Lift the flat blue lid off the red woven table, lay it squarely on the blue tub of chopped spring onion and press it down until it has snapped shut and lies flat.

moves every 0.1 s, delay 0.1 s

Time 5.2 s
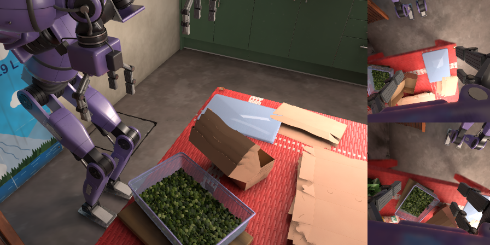C538 R452609409500600500546500589128e369542400 L511594497500600500546500589128e522547579

hold
R500497500 L500497500e506510496
R500489500e499497496 L499489500e514524489
R500481500e499495494 L500482500e517528483
R500479500e500493493 L500479500500500500500e514525480
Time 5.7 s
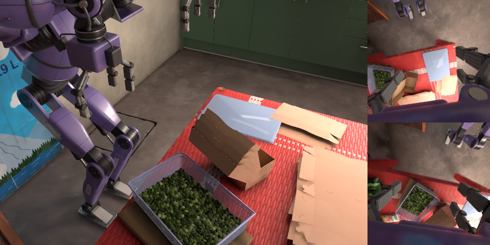C538 R452606409500600500546500589128e369541399 L511590497500600500546500589128e525552577

R500482500e501493493 L500482500e510520481
R500489500e502497493 L501490500e505511487
Re501502495 Le502505494
hold
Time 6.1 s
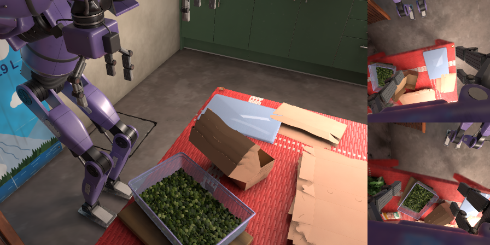C538 R452599409500600500546500589128e369539397 L511584497500600500545500589128e529560570

hold
hold
hold
hold
L499501499500500501500
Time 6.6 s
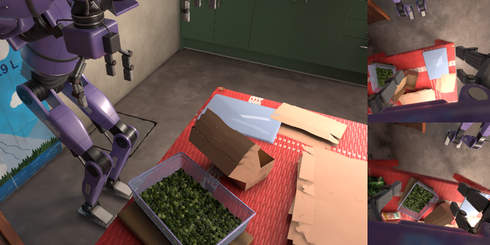C538 R452599409500600500546500589128e369539396 L511584497500600500546500589128e529560569

L496502497499499503500
L492504495497498505500
L489506492496497506500
L486507490495496508500e500505503
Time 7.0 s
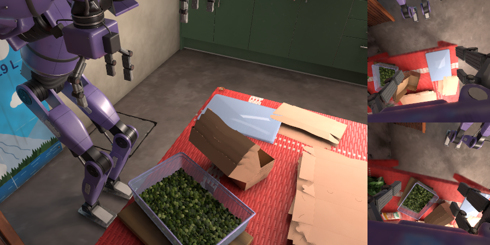C538 R452599409500600500546500589128e369539396 L509585495495600497544505590128e530562570

L482507488494495511500e500505506
L478507486494493514500e500506505
L475506485493492517500e500510505
L472503483492491519500e500512506
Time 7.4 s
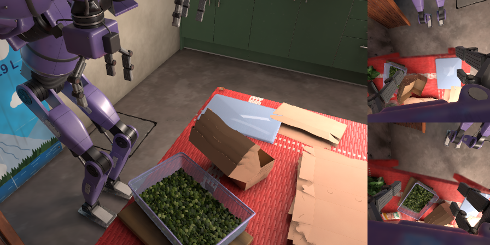C538 R452599409500600500546500589128e369539396 L500588489478597488533519592128e530564571

L470501481493489521500e500512507
L469497480493487524500e500514509
L469492479493485527500e499516511
L470487479495484529500e499517511
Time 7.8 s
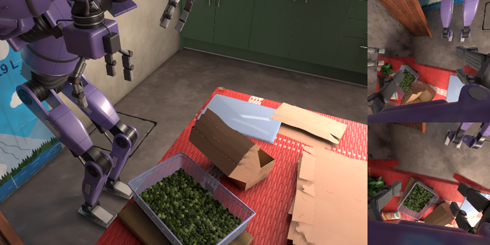C538 R452600409500600500546500589128e369539396 L487588481452583472507535593128e530569574

L473480477496482532500e498515511
L478478476497481535500e498519512
L486473475498479537500e497519513
L495470475501478539500e496517514
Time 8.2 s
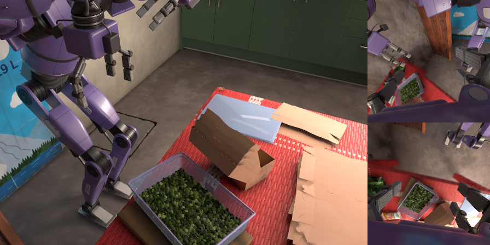C538 R452599409500600500546500589128e369539396 L476580471429552452464532587128e529576578

L505468475502477541500e495517514
L516470475503477543500e495519515
L528474476505476545500
L540479478506476547500
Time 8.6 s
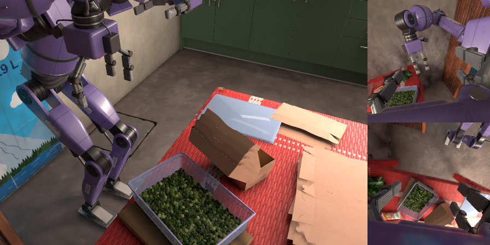C538 R452599410500600500546500589128e369539396 L480567460431510428427492568128e528583584

L549487481507475547500
L555498484508475546500
L557508487507476544500
L553518490506477541500
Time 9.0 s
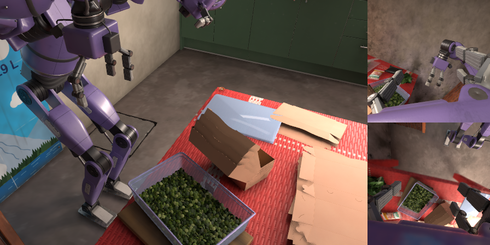C538 R452599410500600500546500589128e369539396 L501563452466483408434434537128e525590590

L547527492506478537500
L539534495507479534500
L533540498508479531500e496519498
L527545503509480528500e496519497
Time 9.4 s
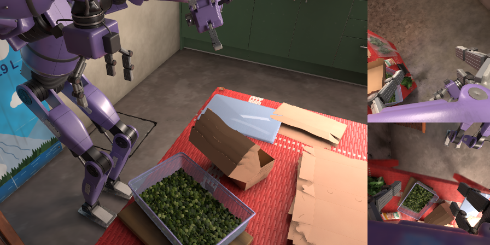C538 R452599409500600500546500589128e369539396 L520575449506485401472405512128e523597593

L523550507510480526500
L518554512511481525500
L513555516512482523500
L510556520513482521500
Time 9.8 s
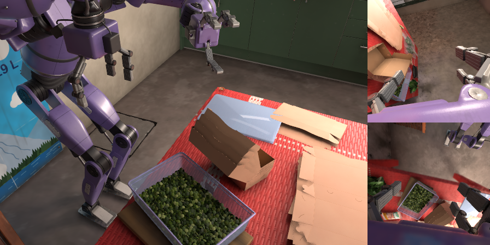C538 R452599409500600500546500589128e369539396 L530597453536509407510401494128e521605592

L508555525514482519500e496513498
L506553529515483517500e495512499
L506550532516484514500e496509500
L505547534516485512500e497508501
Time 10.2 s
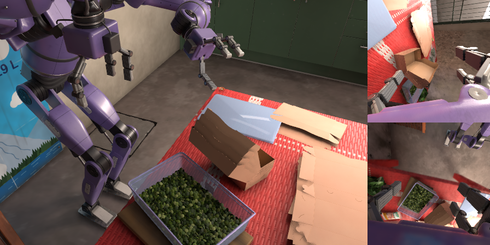C538 R452599409500600500546500589128e369539396 L533621464552539424540410481128e519610592

L503544536516486511500e497507501
L501538536516487509500e497506501
L500532534515489508500e497505501
L498528532514491507500e497505501
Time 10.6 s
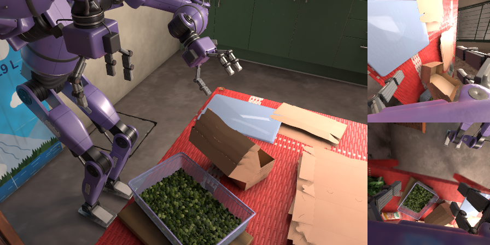C538 R452599409500600500546500589128e369539396 L534639480557563447558423472128e517613594

L497523529513492505500
L497518525511493504500
L497514520509495504500
L497511516507496503500e498504500
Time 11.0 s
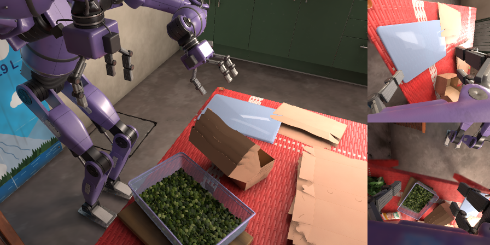C538 R452599409500600500546500589128e369539396 L533648492557575465567434466128e516615595

L498507511505497502500
L499504506
L500501502501499500500
hold
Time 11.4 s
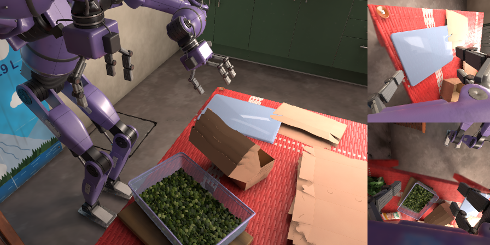C538 R452599409500600500546500589128e369539396 L532651496556578472570437465128e515616595

hold
hold
R504498498500502500500e503498500 L497509501499500499500
R508496497500504500500e507495501 L494520503498500497500
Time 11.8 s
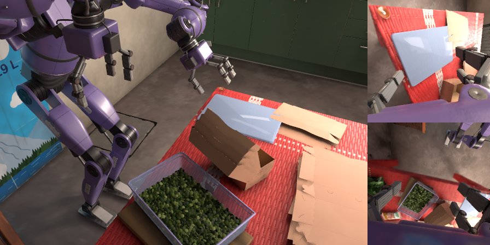C538 R453599409500600500546500589128e369539396 L532651496556578472569437465128e516616595

R512493496500507500500e511487505 L490532505497500495500
R517489494500510500500e514475512 L487541506497500493500
R520487494500512500500 L486545507497500493500
R522487493500512500500 L488544506497500494500
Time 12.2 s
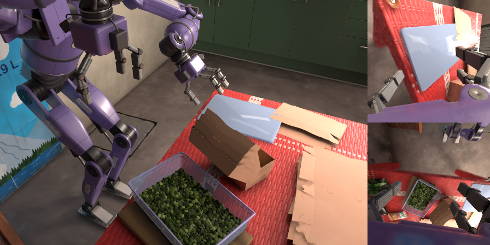C538 R459595407500600500557500582128e374533399 L527666498562572469564430468128e509624599

R522487493500512499500 L493541504
R522488492500512499500 L497538502499501499500
R522487492500512499500e521487509 L499530501
R522487493500513500500e521493505 L500521501500500500500
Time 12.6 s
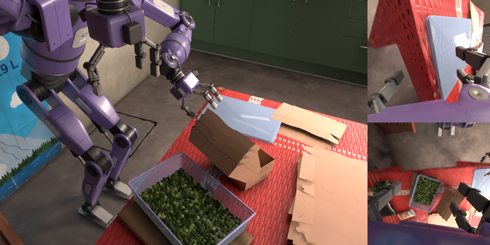C538 R468590404500600500571500570128e383521406 L524684500565568467561427469128e501633602

R521487492500513500500e520496503 L500513500
R521488492499512499500e520498502 L498509500
R521489493499511499500e519500502 L494509503
R520490493500510500500e518501502 L488509506
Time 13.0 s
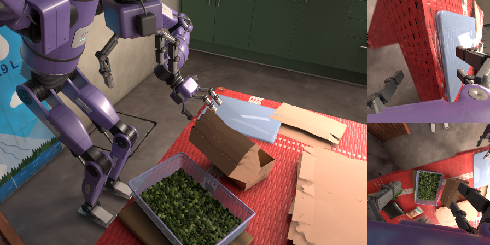C538 R478584401500600500583500556128e393519408 L525687500567566466559425470128e498635603

R515492495500508500500e514501500 L483508509
R510494497500505499500e508501500 L481508511
R504497499500503499500e503501500 L480508511
L480508511
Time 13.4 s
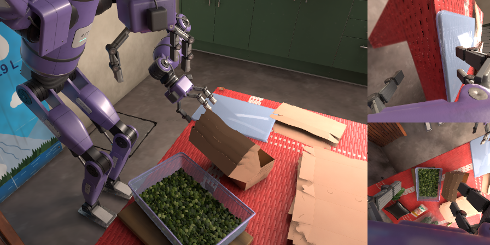C538 R483581399500600500589500546128e399519408 L519687502567566466559424471128e496636605

R501500500 L482508510
L486508509
L491508506
hold
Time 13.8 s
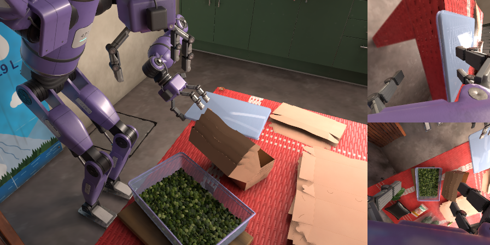C538 R483581399500600500589500546128e399519408 L513687505567565466558424470128e493637607

hold
L499497502499500497484
L501487501496500491467e496500504
L503481499493500487500e494501504
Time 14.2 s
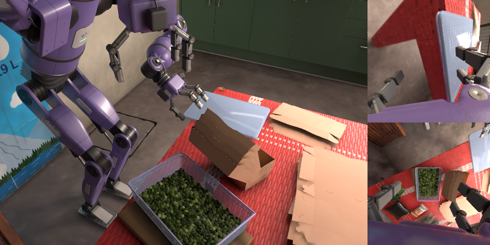C538 R483581399500600500589500546128e399519408 L512686506570562465555421472128e492638608

L502486499493500486460
L500491499493500486460
L500493499493500485460
L500494499492500485460
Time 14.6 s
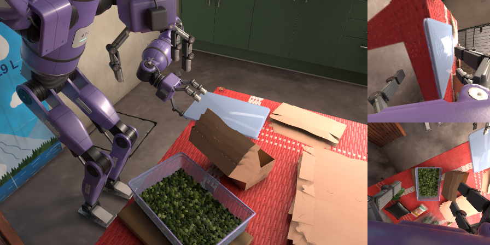C538 R483581399500600500589500546128e399519408 L513680505581541459537409481118e488640610

L499495499492500486460
L499495500493500486460e491508498
L499494499493500485460e493508496
L499494499493500485460e493508495
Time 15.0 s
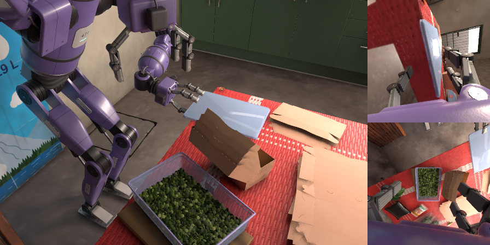C538 R483581399500600500589500546128e399519408 L513678505588518455516402492088e482644610

L498495500493500487460
L499497500496500492500
L500499500499500497460
L500500500500500500472
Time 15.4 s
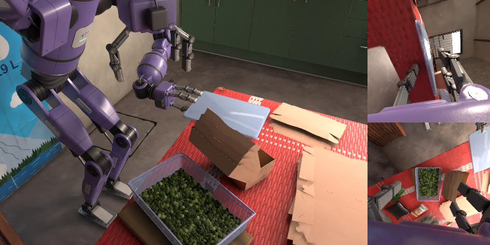C538 R483581399500600500589500546128e399519408 L512676505589500455500400500049e480647609

L500500500500500500460
L500500500500500500460
L500500500500500500460
L500500500500500500474
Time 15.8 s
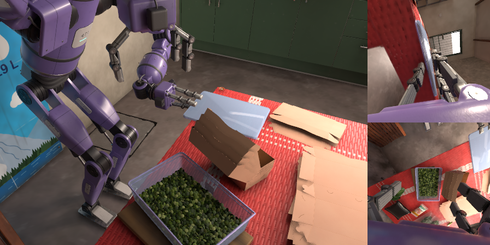C538 R483581399500600500589500546128e399519408 L512676505589500455500400500016e480647609

hold
hold
hold
hold
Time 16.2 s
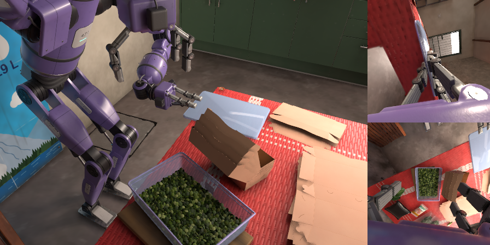C538 R483581399500600500589500546128e399519408 L512676505589499455499400501007e480647609

L500499500
L500490500
L500479500500500500500
L500465500499500498500
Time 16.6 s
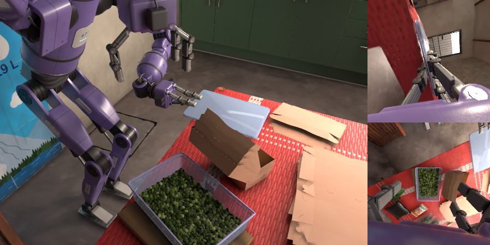C538 R483581399500600500589500546128e399519408 L512673505589500455500400500007e480646609

L500457500498500497500e509490505
L500461500498500497500e510491503
L501472500499500497500
L501486500
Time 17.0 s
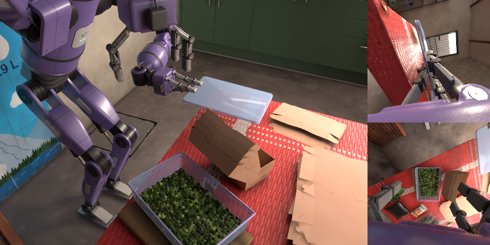C538 R483581399500600500589500546128e399519408 L512657505589497455497400502007e483642611

hold
hold
hold
L502494496
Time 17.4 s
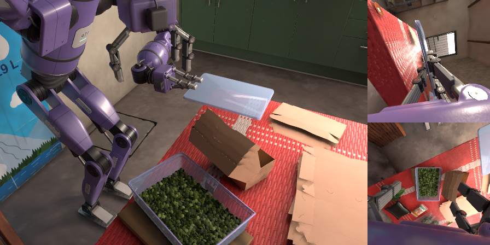C538 R483581399500600500589500546128e399519408 L512654505589496455496400502007e484642611

L505486490
L509476482499501499500
L512468476499502499500e519498482
L514462472500503500500e524496477
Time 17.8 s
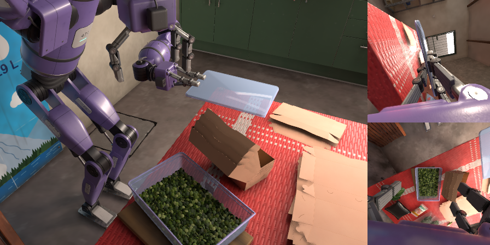C538 R483581399500600500589500546128e399519408 L515647499589495454496400502007e486642608

L515460471500503500500e524497475
L515459471e524497472
L514460470500502499500
L507466467500503499500
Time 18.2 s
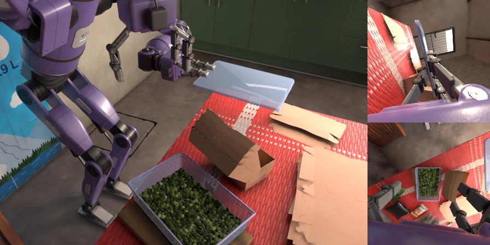C538 R483581399500600500589500546128e399519408 L522629486587496451496400502007e496641597

L498474465499504499500
L487484461499505499500e508508459
L478493458500506500500e503511456
L472498457500506500500e496513454
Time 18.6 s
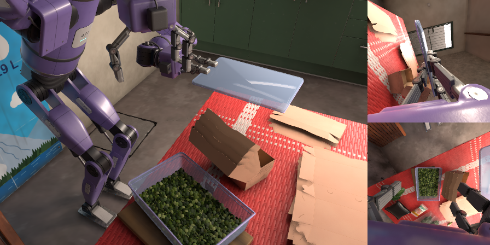C538 R483581399500600500589500546128e399519408 L519620470584495446496400503007e502643580

L470500456500506500500e493513455
L469500456500506499500e491510455
L469500456500506500500e491507457
L470500456499506500500e490505458
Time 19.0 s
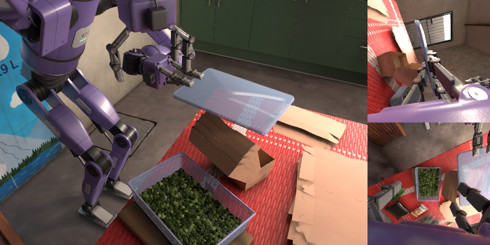C538 R483581399500600500589500546128e399519408 L506620451579495439496400503007e499648559

L470500456499507500500e489503459
L470500456500507500500e488502461
L470499457500506500500e486499461
L470500457500506500500e485498462
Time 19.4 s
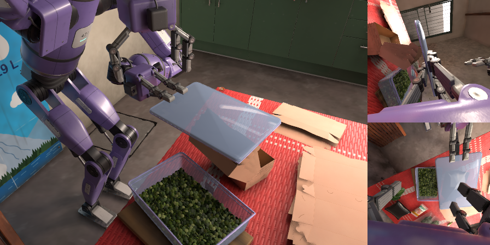C538 R483581399500600500589500546128e399519408 L493620431573495432496400503007e494650540

L470500456500506500500e485496463
L470501456500506500500e485495465
L471502458500506500500e484494468
L475509465500506500500e485496476
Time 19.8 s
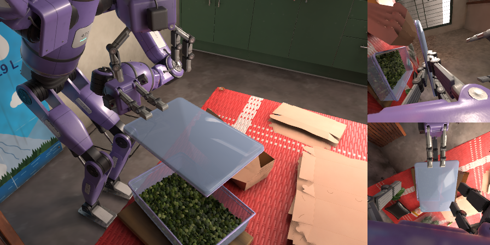C538 R483581399500600500589500546128e399519408 L479620412568495427497400504007e487648523

L481517473500505500500e488499486
L490530484e491504498
L497540493e493508506
L501543500e496510512
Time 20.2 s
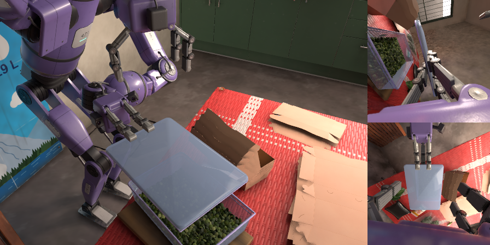C538 R483581399500600500589500546128e399519408 L472629401564495423497400504007e481648516

L504540503
L507533506
L509525507
R500500500 L507517506
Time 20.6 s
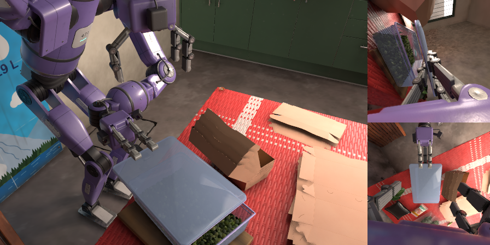C538 R483581399500600500589500546128e399519408 L474645403564495423497400504007e479652521

L505510504
L502504502
L501501501
hold
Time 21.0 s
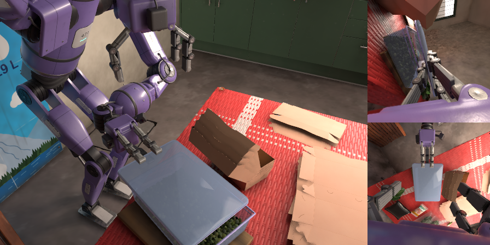C538 R483581399500600500589500546128e399519408 L476649405564495423497400504007e480653524

L500500500
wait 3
R500502500500500500495 L501503502
R501505499500500500483e501506495 L501506503
R501510498e501511491 L502509503
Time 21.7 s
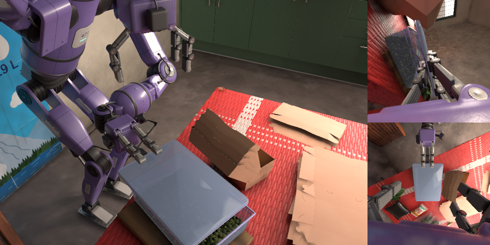C538 R483581399500600500589500546128e399519408 L476650405564495423497400504007e480654525

R501514497500500500467e501512490 L502509502
R501517498e501509492 L501508501
R502518498500500500460e502506495 L500506501500501500523
R502518498500500500468
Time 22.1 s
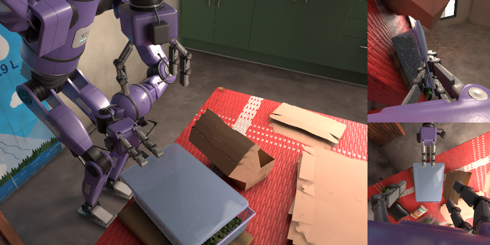C538 R484588398500600500589500546102e400523405 L477654406564495423497400504007e479654526

R502518498500500500472 L499501502501500501527
R501518498 L495501507505500504500
R501518498500500500477 L491503514509500507530e501503508
R502518498 L489505517511500509500e499504507
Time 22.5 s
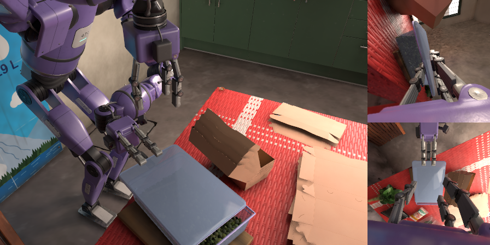C538 R485596397500600500589500546062e401525403 L475655408563502422501400498026e479655528

R502519498500500500476 L488507515512500510505e496504505
R502518498 L491510511512500510500
R502518497500500499479 L494512506511500509500
R502517497 L499510501508500507500
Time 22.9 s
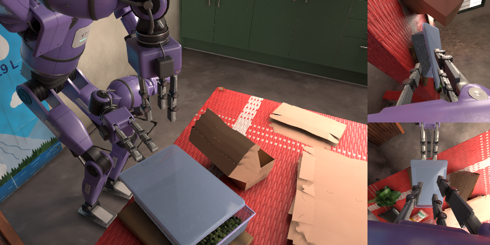C538 R486604396500600500589500546030e403527403 L471658414561525425516403481040e479656530

R501515498500500500491 L502506497506500505500
R501511499 L507503492
R501507500 L511501487
L511500488
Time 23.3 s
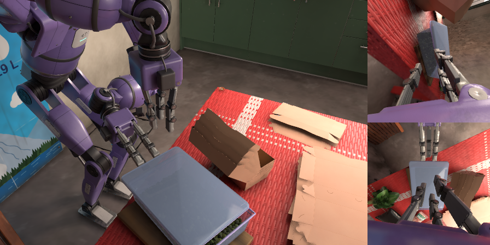C538 R486610395500600500589500546016e404528402 L472661412559534427521406473040e478656528

L508499491
L505500493
L504500495
L499500500
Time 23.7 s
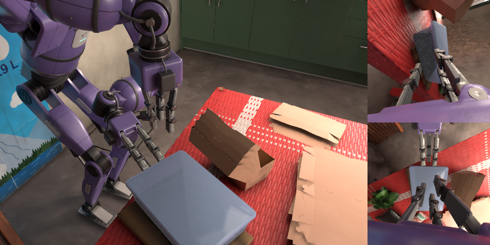C538 R486610395500600500589500546016e405528402 L476661408559534427521406474040e479654526

L496500505
R500500500 L496500505
hold
hold
